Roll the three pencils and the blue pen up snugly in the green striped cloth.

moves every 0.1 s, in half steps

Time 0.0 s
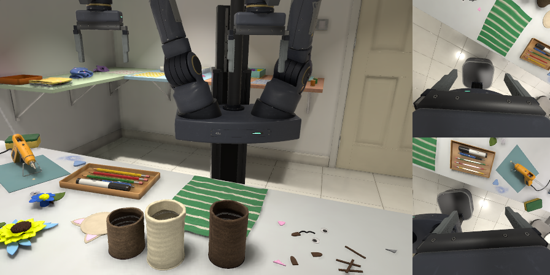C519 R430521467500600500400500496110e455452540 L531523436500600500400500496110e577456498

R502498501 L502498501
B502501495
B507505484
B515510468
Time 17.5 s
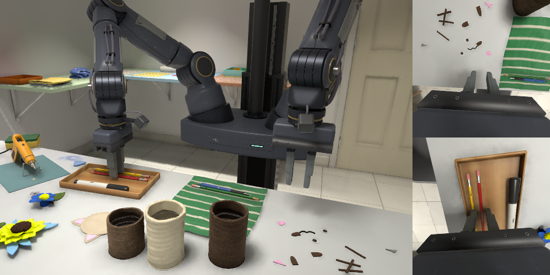C519 R442591434500600501472501404022e427486494 L548575390500600500408500538024e582462436

R495502486
R491502478
R488502479
R490502483
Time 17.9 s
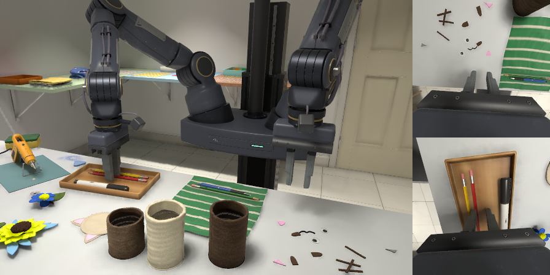C519 R440591429500600501473501404022e426487492 L548575390500600500408500538024e582462436

R494500491
R497496498
R499494504
R505492511
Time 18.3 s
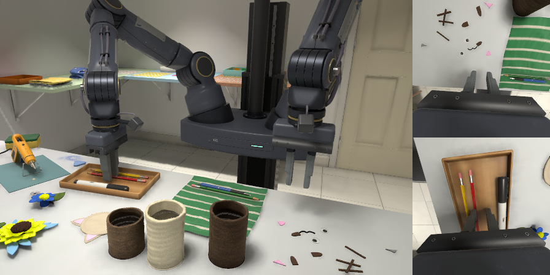C519 R440591429500600501473501404022e426488492 L548575390500600500408500538024e582462436

R511492523
R514496532
R512500528e497496518
R508500516e496502509
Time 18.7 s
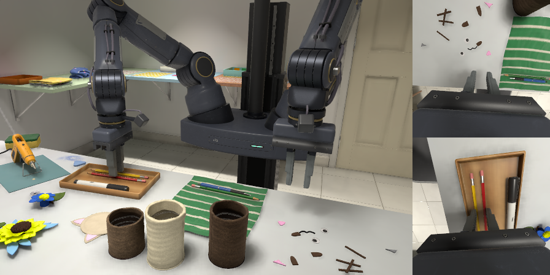C519 R442590434500600500472500404022e427485495 L548575390500600500408500538024e582462436

R505506506
R502510501
R502512501
R502512501500500500497
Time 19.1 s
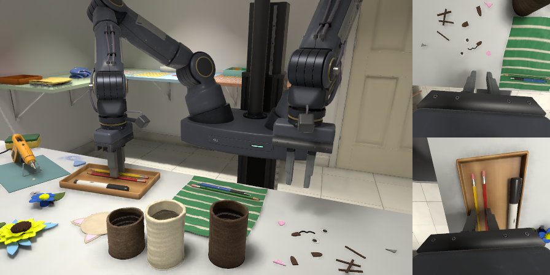C519 R442591434499600500473500404022e426486495 L548575390500600500408500538024e582462436

R499512502
hold
R498512503
R496512505
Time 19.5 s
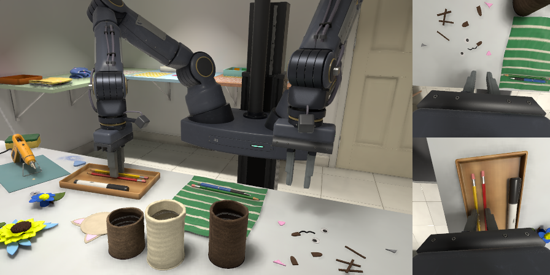C519 R442591434500600500473500404019e426486495 L548575390500600500408500538024e582462436

R495512506500500500493
hold
R495512506
hold
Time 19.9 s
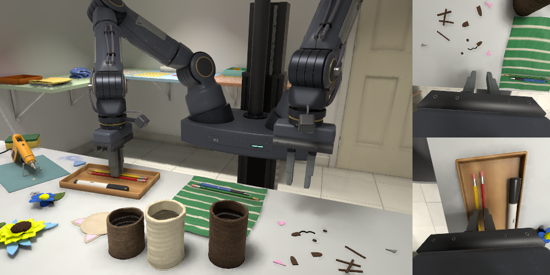C519 R442591434500600499473499404012e426486495 L549575390500600500408500538024e582462436

hold
R495510506
R495506506502500501516
R495498504
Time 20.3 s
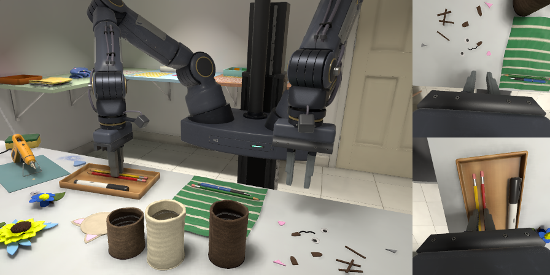C519 R442591434500600500473500404012e426486495 L548575390500600500408500538024e582462436

R496490502
R499486502
R502488501
hold
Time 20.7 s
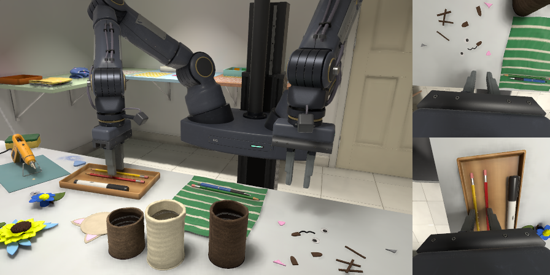C519 R441589434500600500473500404028e427485496 L548575390500600500408500538024e582462436

hold
hold
R502498501500500500510
hold
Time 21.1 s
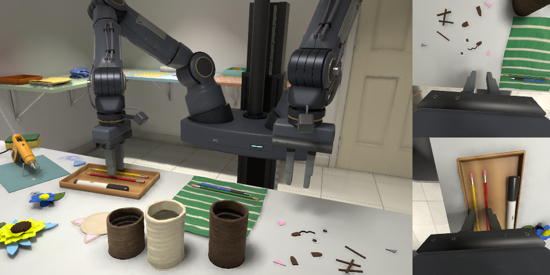C519 R442589434500600500473500404028e427485496 L548575390500600500408500538024e582462436

hold
hold
hold
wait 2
R500502500
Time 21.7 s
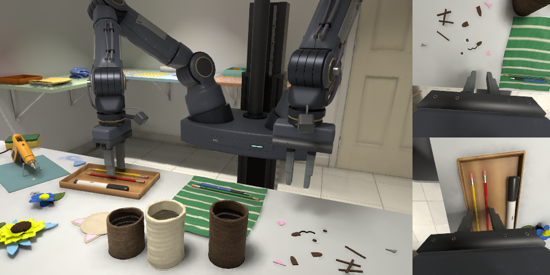C519 R442589434500600500473500404038e427485496 L548575390500600500408500538024e582462436

R500506500
R500512500
R502516501
R502512501
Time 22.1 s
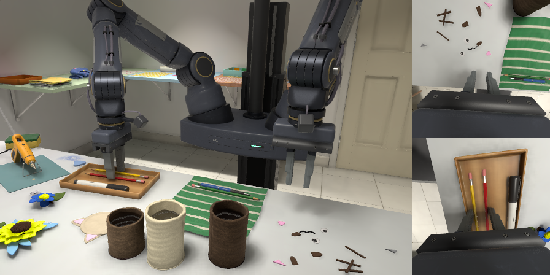C519 R441592434500600500473500404038e426486495 L548575390500600500408500538024e582462436

R502508501
hold
hold
R499498502500500500491
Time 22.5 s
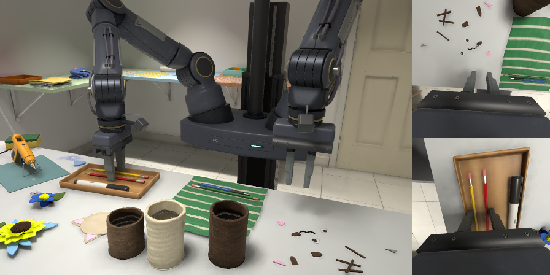C519 R441593434500600500473500404038e426487494 L548575390500600500408500538024e582462436

R499498502500500500483
R499498502
R499498502500500500474
R498498503
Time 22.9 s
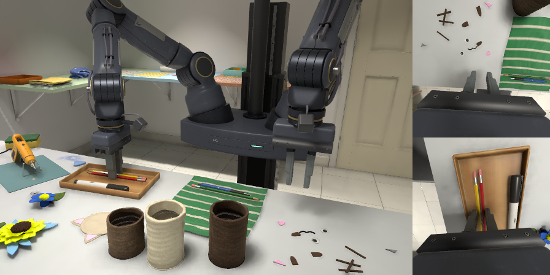C519 R441593434500600500473500404015e426487495 L548575390500600500408500538024e582462436

hold
R499500502
hold
hold
R502494501 L500498503500502500500
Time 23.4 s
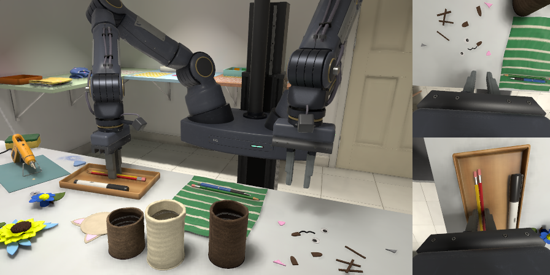C519 R441593434500600501473501404014e426487495 L548575390500600500408500538024e582462436

R502486501 L500500503500508500500
R502472501 L500500507500518500500
R502460501 L501502513500526500500
R503458500 L499502514500534500500
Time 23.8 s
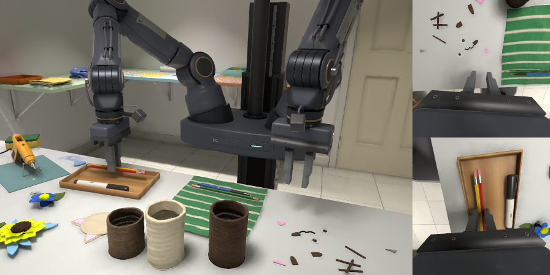C519 R441586434500600500473500404014e427484497 L548576392501600500415500552024e582462436

R506464499 L499502514499538502500
R522480494 L499500514499538502500
R539492487500502500500 L501500516500538500500
R563498479500504500500 L499502514500540500500
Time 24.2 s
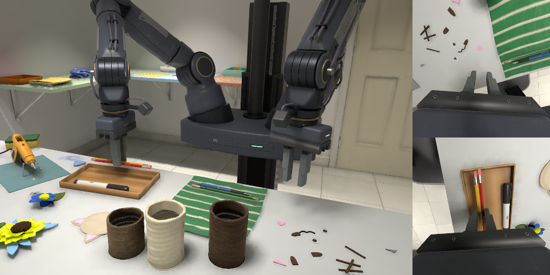C519 R447583432500600501472500404014e429481496 L548576395500600500433500575024e585462436

R583498472500504500500e517506453 L499504514500540500500
R595498468500506500500e523510445 L499502514500538500500
R599500466500506500500e529510440 L499502514500538500500
R600498465498506499500e535510436 L500502517500540500500
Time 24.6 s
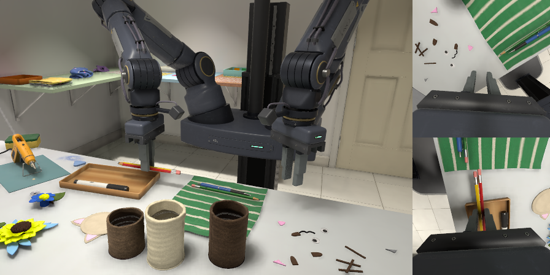C519 R464583425500600501468501405014e435483485 L547577397500600500455500589024e587462436

R600498465498506499500 L500502517500538500500
R600498465500506500500 L499502514500538500500
R598500465500506500500 L499502514500538500500
R598500468 L498502516500538500500
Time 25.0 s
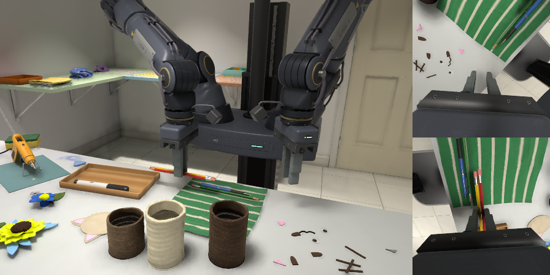C519 R489583416500600501464500407014e445484471 L547578401500600500487500599024e588462436

R598500468498504499500 L498502516500540500500
R588504471498506499500e551522448 L498502516500538500500
R577512472 L499502514500538500500
R551518481500502500500 L498500516500538500500
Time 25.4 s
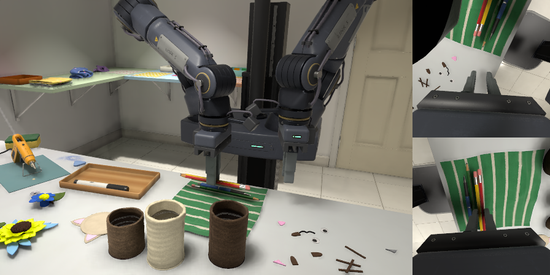C519 R507585410500600500461500408014e456489459 L547578404500600500516500599024e590463436

R530522490500502500500 L498502516500538500500
R515518496498502499500 L499502514500534500500
R504510501 L499502512500526500500
R499504502 L498500509500516500500
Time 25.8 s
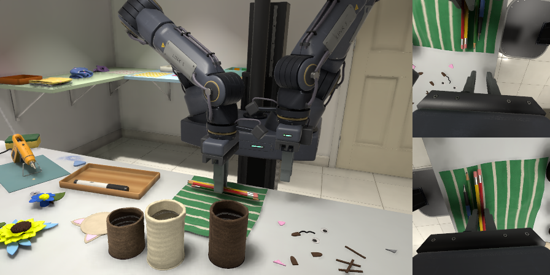C519 R510588409500600500460500408014e460491456 L547579406500600500538500592024e591463436

L499498504500508500500
L500498503
hold
L500500503500500500500
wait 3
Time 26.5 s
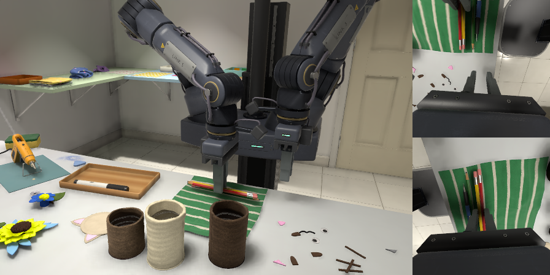C519 R509589409500600500460500408014e460491456 L547579406500600500540500592024e591463436

R500502503 L499498502
R500506503
R500512503
R500518503
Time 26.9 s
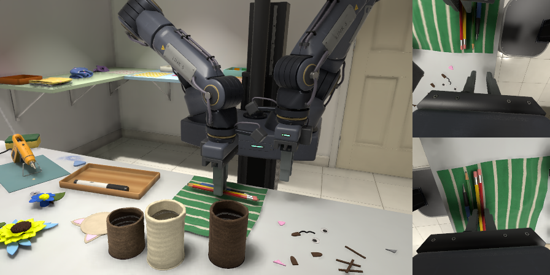C519 R509591409500600500460500408014e460492455 L546579406500600500540500592024e591463435

R499518502
R499514502500500500505
R499508502
hold
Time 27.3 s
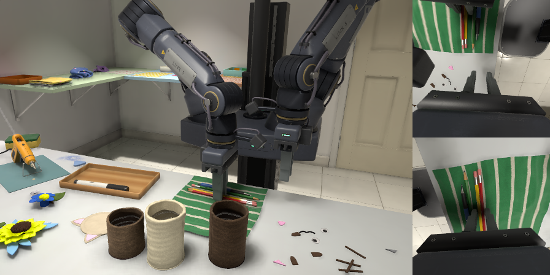C519 R509594409500600500460500408019e460494454 L546579406500600500540500592024e591463435

hold
hold
R500500503
hold
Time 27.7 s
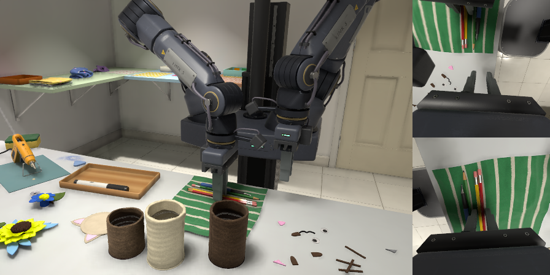C519 R509594409500600500460500408019e460494454 L546579406500600500540500592024e591463435

hold
hold
R499492502
R499484502
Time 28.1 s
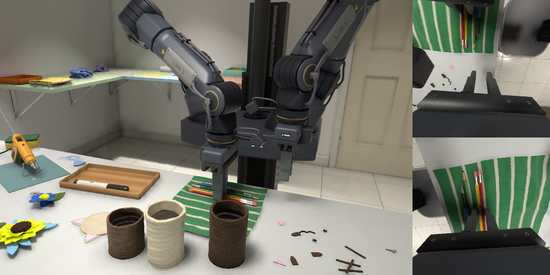C519 R509593409500600500460500408019e460493454 L546579406500600500540500592024e591463435

R500472503
R500464503500500500505
R498470509
R495482516 L498500503
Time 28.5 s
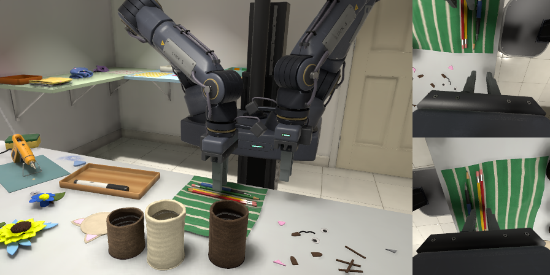C519 R509587410500600500460500408024e460490457 L546579406500600500540500592024e591463435

R489492532 L491502508
R486498549 L484506515
R482500561e474480528 L472512524
R482500566e475480531 L461516533
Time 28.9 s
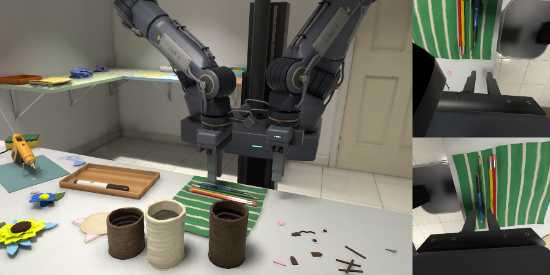C519 R506586421500600500460500408024e456485462 L542581410500600500540500592024e588463435

R481500563e480480530 L454518538
R484500555e484480528 L453520540
R489500539e490488517 L458518534
R495500524 L466514530
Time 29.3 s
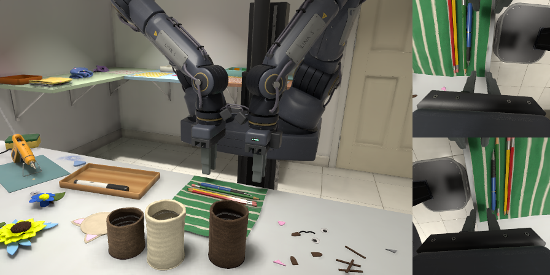C519 R503587431500600500460500408024e452481468 L532585418500600500540500592024e579465433

R499498512 L479508519
R499498504 L490504510
hold
L499500502
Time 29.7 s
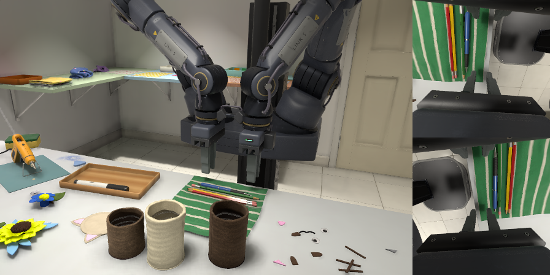C519 R503587432500600500460500408024e452481468 L530586419500600500540500592024e576465432

hold
hold
L502498501
hold
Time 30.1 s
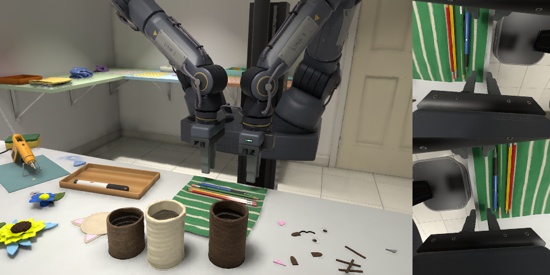C519 R503587432500600500460500408024e452481468 L530587419500600500540500592024e576465432

R502500501 L502500501
R502504501 L502504501
R500510500 L500510500
R500520500 L500520500
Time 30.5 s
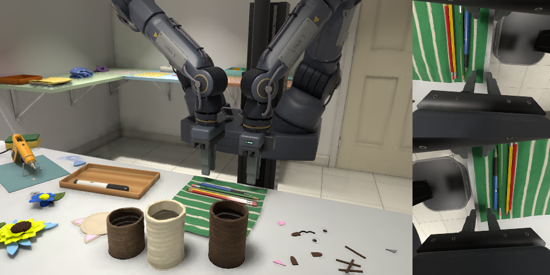C519 R503588431500600500460500408024e452481467 L530588419500600500540500592024e575466432

R500528500 L500528500
R500526500 L500526500
R500520500 L499520502
R500512500 L500512503
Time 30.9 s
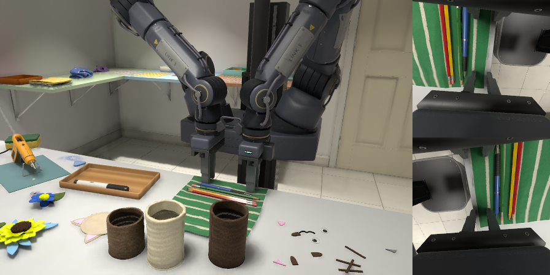C519 R503594431500600500460500408024e453484465 L530594419500600500540500592024e571469429

R500508503 L502508501
R500504503
R500504503500500500495 L502504501500500500496
L502504504
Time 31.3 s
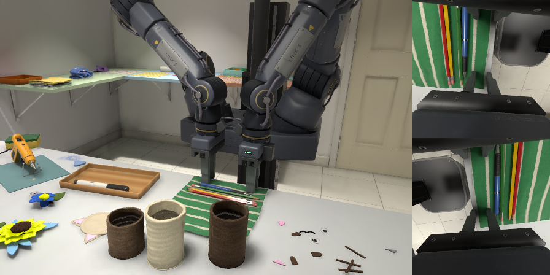C519 R503594431500600500460500408024e453484464 L530594419500600500540500592023e571469429

R502504507500500500490 L504504505500500500491
L504504508
R503504510502500501496 L504504508503500500495
R503504510 L504504508
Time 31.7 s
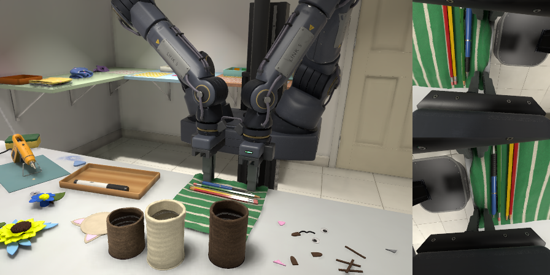C519 R503594432499600499460499408011e454484464 L530594420499600500540500592009e571469429

R503504510501500498497 L504504508500500500497
R501504508 L503504510
R501504508500500500495 L504504508501500498495
R501504508502500501500 L504504508
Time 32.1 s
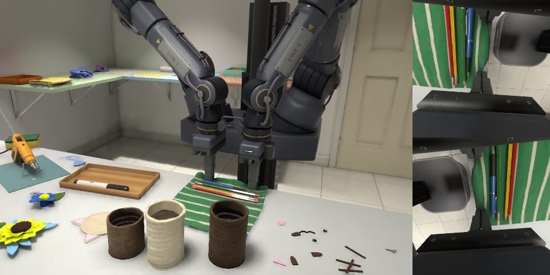C519 R503594433500600499460499408002e454483465 L531594421500600499540501592002e571468430

R502504507 L504504508
hold
R501504506
hold
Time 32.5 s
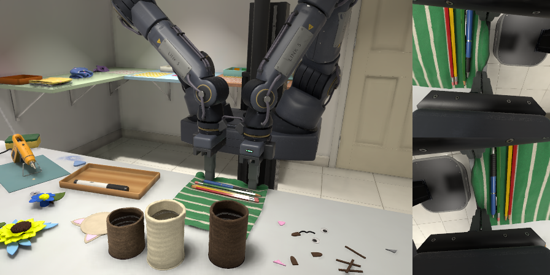C519 R504594433500600500460499408002e454483464 L531594421500600500540501592002e571468430

hold
R502504507 L505504506
R503504512 L506504512
R507502520 L510502520
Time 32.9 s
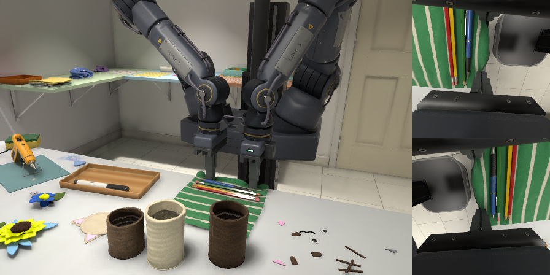C519 R504594435500600500460499408002e454483465 L531594423500600500540501592002e571468431

R509500529 L513500527
R510498530 L513498529
R512496528 L513496527
R507494518 L508494516
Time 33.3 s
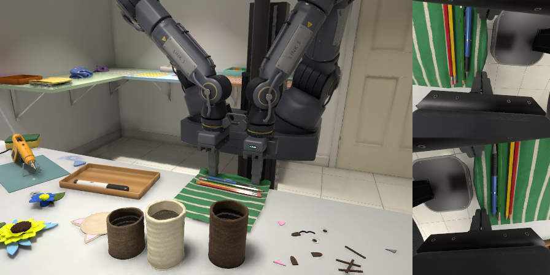C519 R506593440500600500460500408002e456481465 L534593428500600500540500592002e571466433

R502490507 L502490507
R500484497 L498484499
R496478492 L496478492
R493480485 L493480485
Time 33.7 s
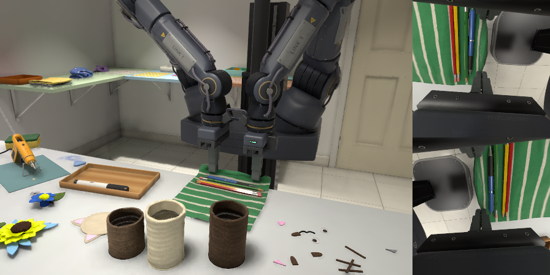C519 R506590439500600500460500408002e455479467 L533590427500600500540500592002e573464434

R491484478e485506504 L491484478
R489490475 L488490472
R487496473 L487496471
R487500473 L487500473
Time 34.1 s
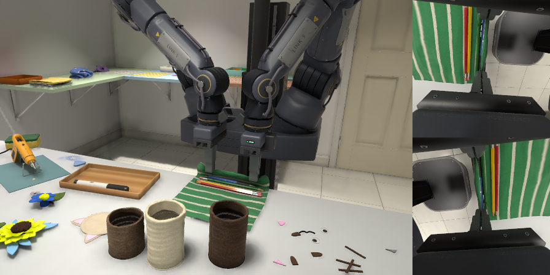C519 R503588433500600500460500408002e453481468 L531588421500600500540500592002e575465433

R487502473 L487502473
R489504475 L489504475
R491508476 L491508476
R491510481 L491510478
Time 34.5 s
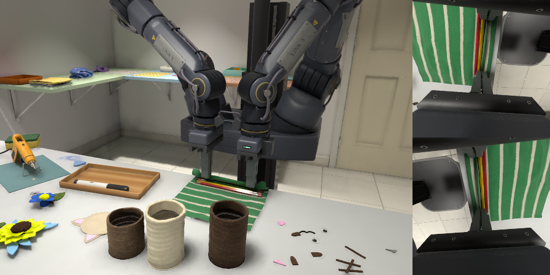C519 R501590427500600500460500408002e452483466 L528590415500600500540500592002e574468430

R493510485500500500510 L493510485500500500510
R496506492498500499506 L496504492499500502506
R496502495498500499513 L498502496499500502513
R498498493 L498500493
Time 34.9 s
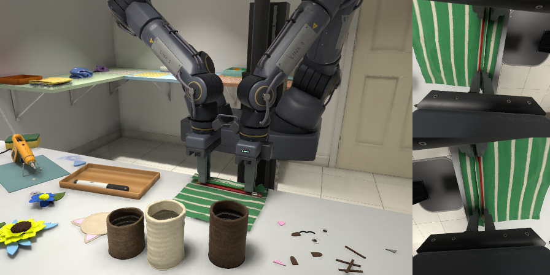C519 R500591425500600500460500408006e451485465 L527591413499600500540500592005e573469428

R497500490500500500508 L495500489500500500515
R496500492 L496500492
R498500496 L498500496
hold
